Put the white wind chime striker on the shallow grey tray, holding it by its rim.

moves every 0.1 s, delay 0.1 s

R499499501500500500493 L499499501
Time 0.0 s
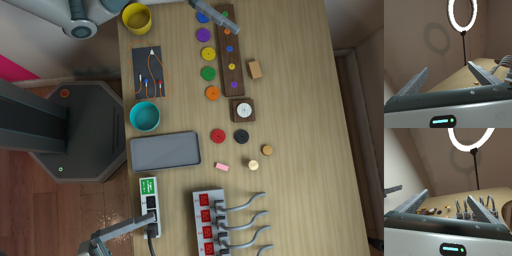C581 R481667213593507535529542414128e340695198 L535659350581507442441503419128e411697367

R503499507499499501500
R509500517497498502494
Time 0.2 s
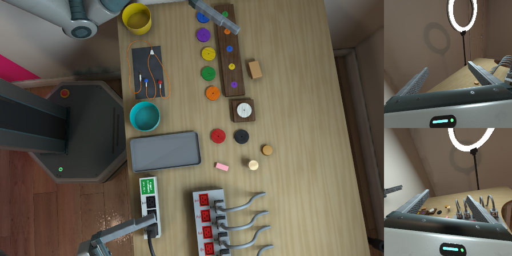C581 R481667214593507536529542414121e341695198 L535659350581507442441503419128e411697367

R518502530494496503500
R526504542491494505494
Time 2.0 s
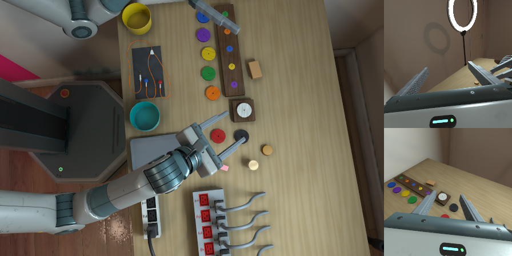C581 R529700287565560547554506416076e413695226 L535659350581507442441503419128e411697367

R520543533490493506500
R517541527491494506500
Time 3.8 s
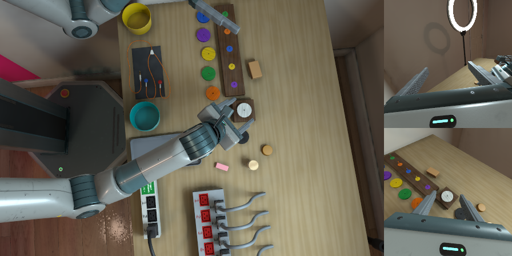C581 R537720299555572543562500422076e424690236 L535659350581507442441503419128e411697367

R512519510
R515527513
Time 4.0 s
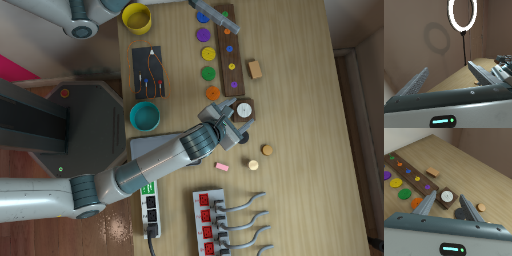C581 R538722300555572543562500422076e425689238 L535659350581507442441503419128e411697367

R514527511500500500500
R509523506
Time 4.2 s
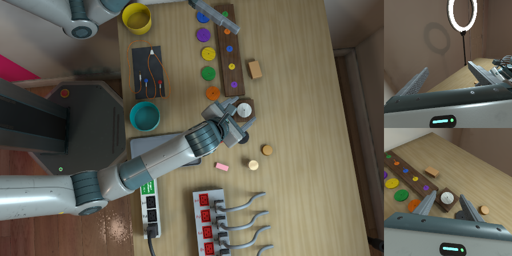C581 R541727303555572543562500422076e427688240 L535659350581507442441503419128e411697367

R505516503
R501509501
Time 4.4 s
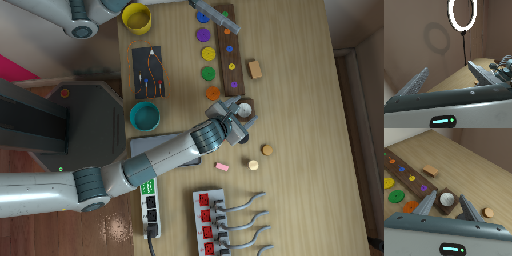C581 R543731304554572543562500422076e428687241 L535659350581507442441503419128e411697367

R500505500
hold
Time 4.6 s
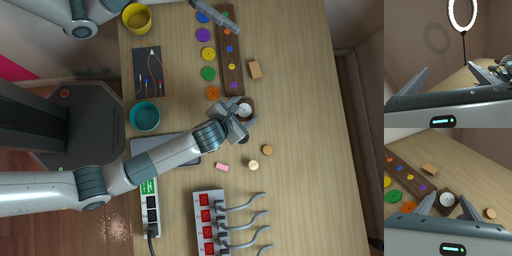C581 R543733304554572543562500422076e428687242 L535659350581507442441503419128e411697367

L499499500
hold
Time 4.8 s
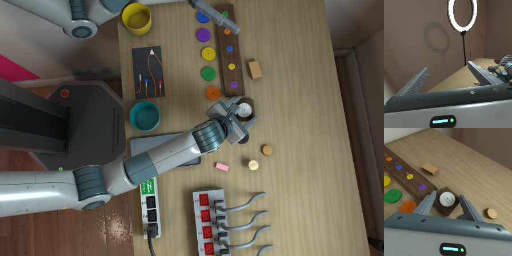C581 R544733304555572543562500422076e428687242 L535659350581507442441503419128e411697367

R499499499500500500460
R499499499500500500460
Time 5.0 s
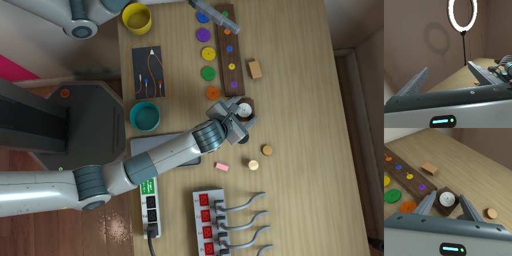C581 R544733304555572543562500422068e428687242 L535659350581507442441503419128e411697367

R499499499500500500460
R499499500500500500490
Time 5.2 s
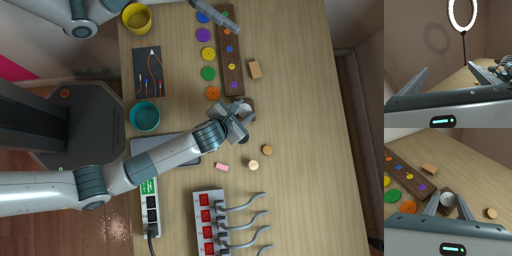C581 R543734304554572543562500422049e428687242 L535659350581507442441503419128e411697367

R499498500500500500490
R499498500500500500490
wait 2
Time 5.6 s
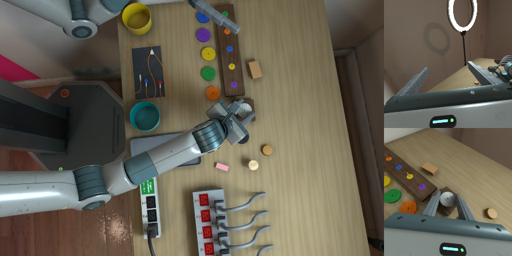C581 R543733304554572543562500422049e428687242 L535659350581507442441503419128e411697367

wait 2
R499495499
R499490499
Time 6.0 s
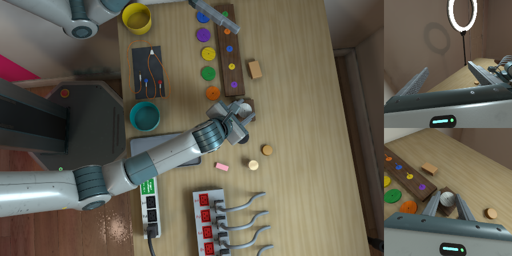C581 R543733304554572543562500422049e428687242 L535659350581507442441503419128e411697367

R499485499
R499481500
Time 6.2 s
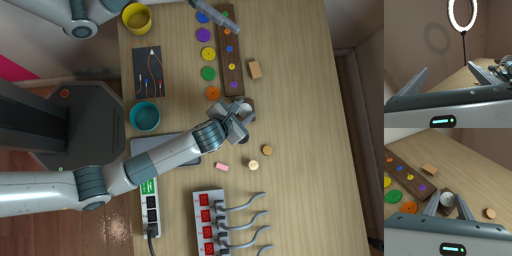C581 R543731304554572543562500422049e428687241 L535659350581507442441503419128e411697367

R499475500
R496471499e502498499
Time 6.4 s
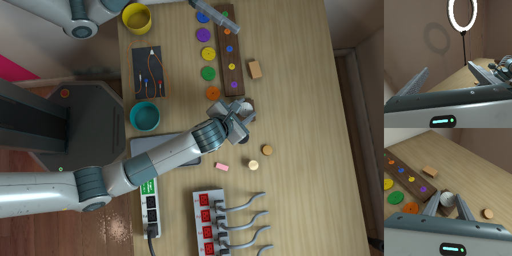C581 R543727304554572543562500422049e429687241 L535659350581507442441503419128e411697367

R485472492500501500500
R471477483
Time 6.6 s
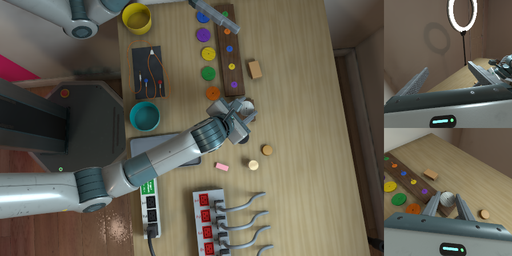C581 R542722303555572543562500421049e428687240 L535659350581507442441503419128e411697367

R457484474501502500500
R449490469501502500500
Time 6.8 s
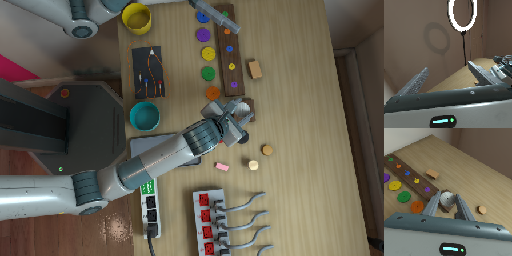C581 R535718299555572542561500421049e423690235 L535659350581507442441503419128e411697367

R445497467501503500500e454522471
R444501467500503500500e451520472
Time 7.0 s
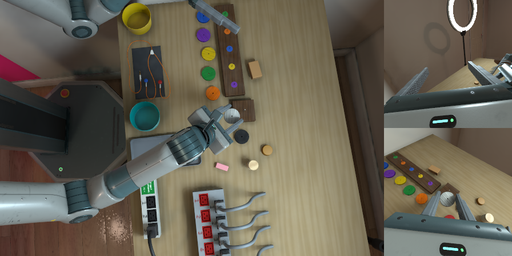C581 R526717293556571542559500420049e414695230 L535659350581507442441503419128e411697367

R444505467500503500500e449518473
R444508467500503500500e448515471
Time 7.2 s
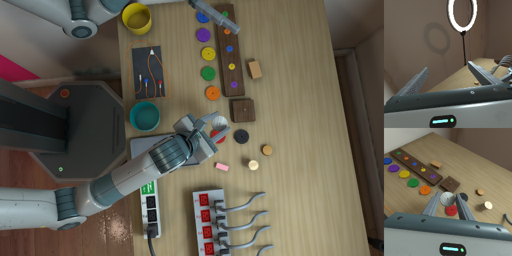C581 R516718287557571541558500418049e405698225 L535659350581507442441503419128e411697367

R445512467e445512472
R446516468500502500500e444509473
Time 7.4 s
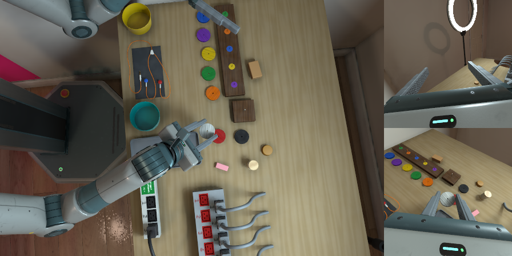C581 R506720281558571540556500417049e395701220 L535659350581507442441503419128e411697367

R452520472500502501500e447505476
R460523476500503501500e454503481
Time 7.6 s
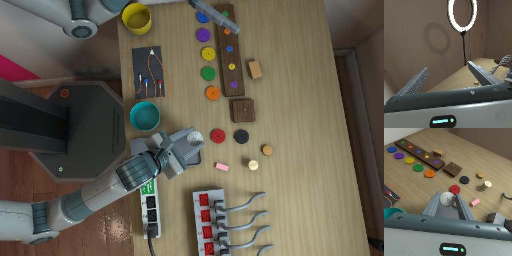C581 R497723276558571539555500417049e384702215 L535659350581507442441503419128e411697367

R471522483
R481519489500502500500
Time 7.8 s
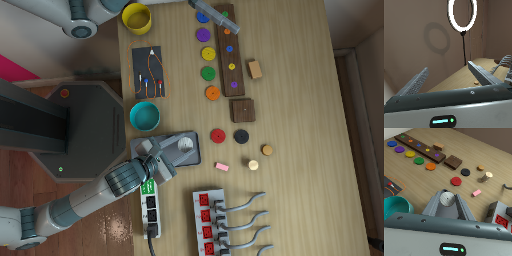C581 R491728272558572538554501416049e377702212 L535659350581507442441503419128e411697367

R490511494
hold
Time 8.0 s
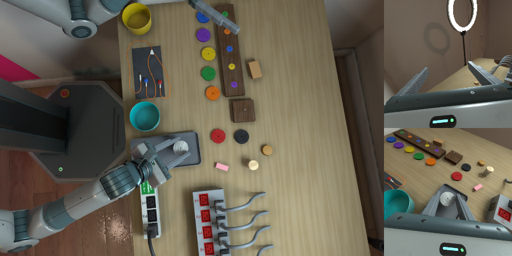C581 R489730271559572538553501415049e374702212 L535659350581507442441503419128e411697367

hold
hold
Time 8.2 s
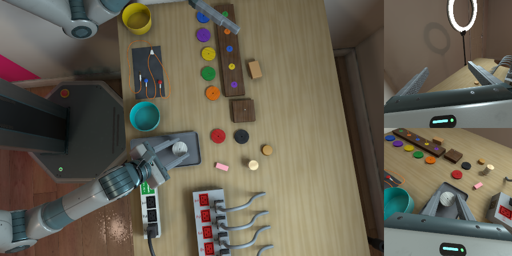C581 R488731271559572538553501415049e373702211 L535659350581507442441503419128e411697367

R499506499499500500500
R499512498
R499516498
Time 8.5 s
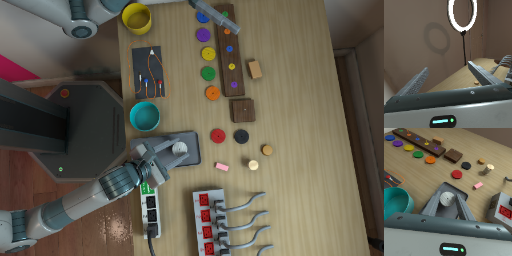C581 R488732270559572537553500415049e373702211 L535659350581507442441503419128e411697367

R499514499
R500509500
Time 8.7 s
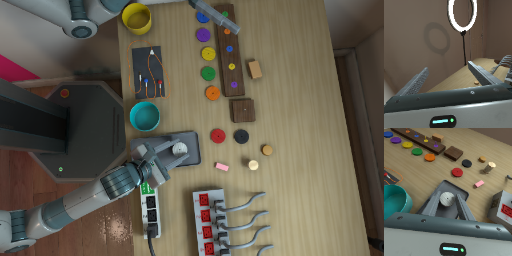C581 R488735270559572537553500415049e372702211 L535659350581507442441503419128e411697367

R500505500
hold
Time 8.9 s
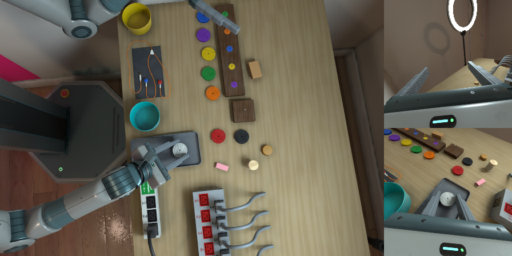C581 R488737270559572537553500415048e372703212 L535659350581507442441503419128e411697367

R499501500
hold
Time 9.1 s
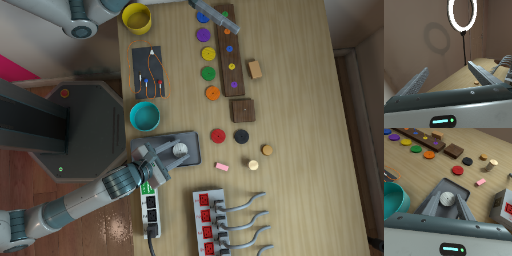C581 R489737270559572537553500415048e372703212 L535659350581507442441503419128e411697367

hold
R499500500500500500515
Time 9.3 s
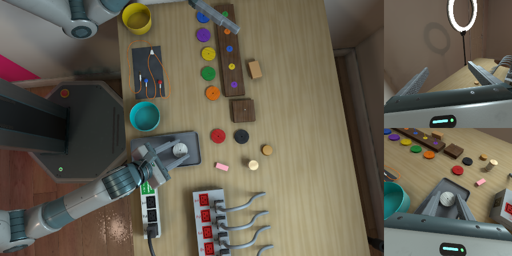C581 R489737270559572537553500415048e372703212 L535659350581507442441503419128e411697367

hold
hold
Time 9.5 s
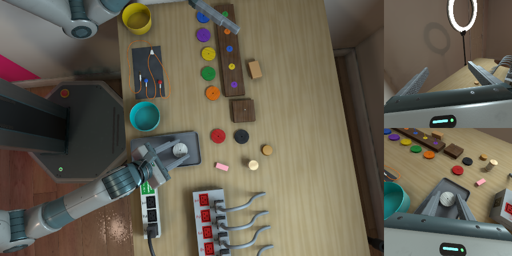C581 R488737270559572537553500415063e371703212 L535659350581507442441503419128e411697367

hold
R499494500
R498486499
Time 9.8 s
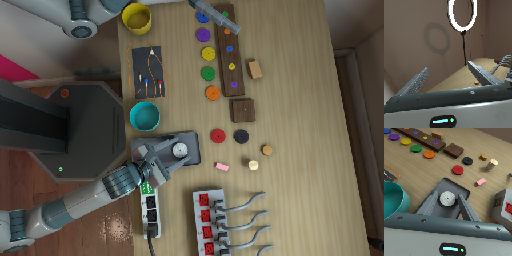C581 R488737270559572537553500415063e372703212 L535659350581507442441503419128e411697367

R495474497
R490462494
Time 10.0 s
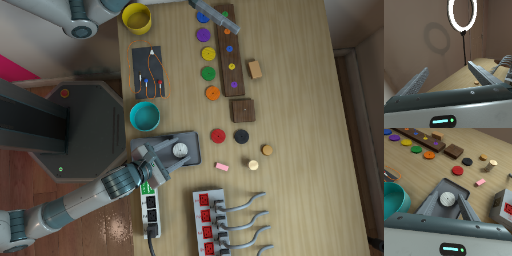C581 R488735270559572537553500415063e372702211 L535659350581507442441503419128e411697367

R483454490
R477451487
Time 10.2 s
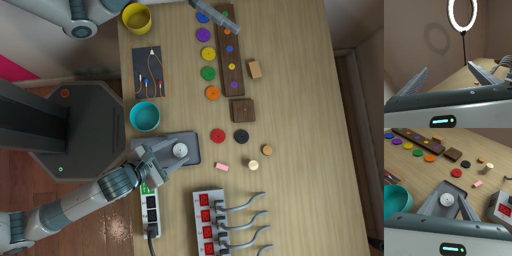C581 R486727269559572537553500415063e372702208 L535659350581507442441503419128e411697367

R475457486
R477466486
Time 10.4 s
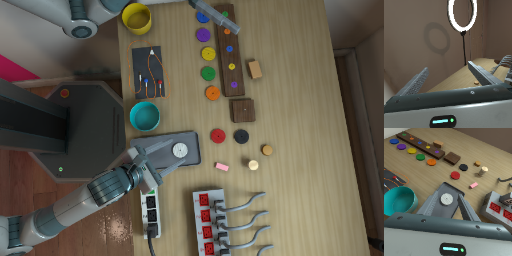C581 R482719266559572537553500415063e371700205 L535659350581507442441503419128e411697367

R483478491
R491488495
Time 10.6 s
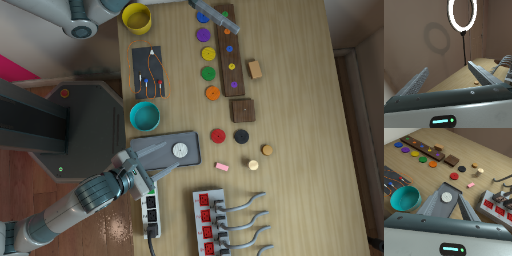C581 R478713264559572537553500415063e369699202 L535659350581507442441503419128e411697367

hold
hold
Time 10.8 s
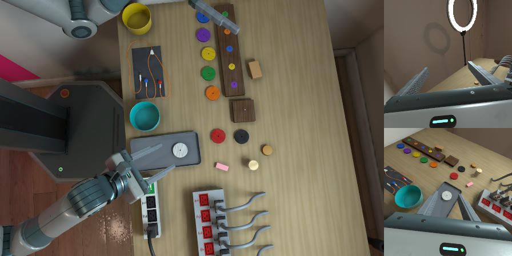C581 R477711263559572537553500415063e369699202 L535659350581507442441503419128e411697367

hold
hold
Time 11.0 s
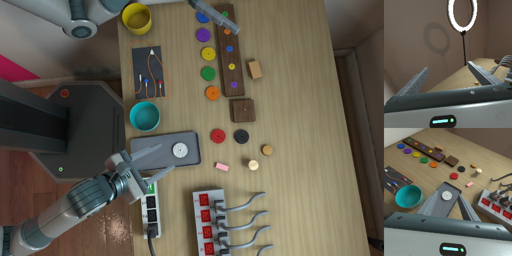C581 R477711263559572537553500415063e369699202 L535659350581507442441503419128e411697367

hold
hold
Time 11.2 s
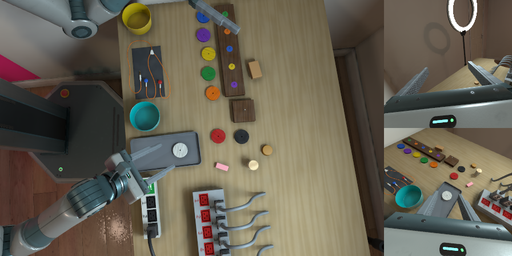C581 R477711263559572537553500415063e369699202 L535659350581507442441503419128e411697367

hold
hold
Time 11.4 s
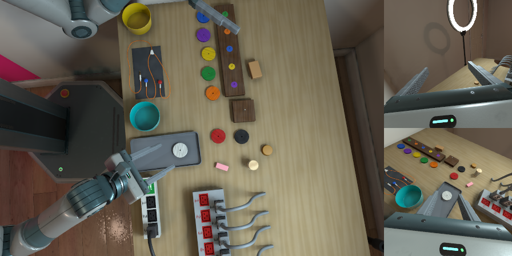C581 R477711263559572537553500415063e369699202 L535659350581507442441503419128e411697367

hold
hold
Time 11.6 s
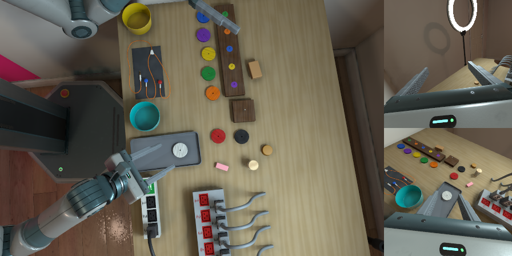C581 R477711263559572537553500415063e369699202 L535659350581507442441503419128e411697367

done
